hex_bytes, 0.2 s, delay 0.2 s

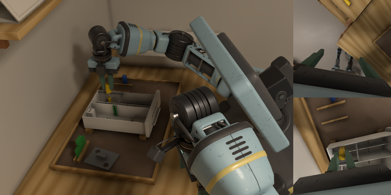R -208 782 1138, 0 100 0, 97 0 -24, 20. L 57 621 511, 0 100 0, -23 0 97, 110. Base. Camera 903, -4 60 80, 100 7 0

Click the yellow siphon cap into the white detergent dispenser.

7FB802883800800800FFF800800800800800800000800800800
